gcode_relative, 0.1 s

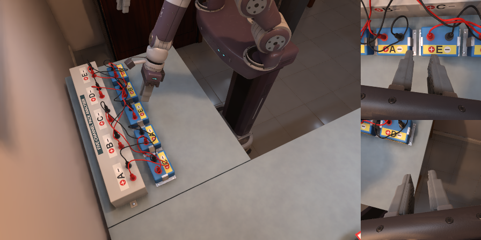R 416 -337 259, 31 14 -94, 41 -91 0, 25. L 489 90 168, 42 13 -90, -16 -96 -21, 25. Base. Camera 614 655 870, -24 -49 -84, -90 43 0

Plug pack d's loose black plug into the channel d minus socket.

T2 G91 G1 X-10.4 Y21.7 Z-1.1 A-0.8 B1.6 C-0.1 S25.5
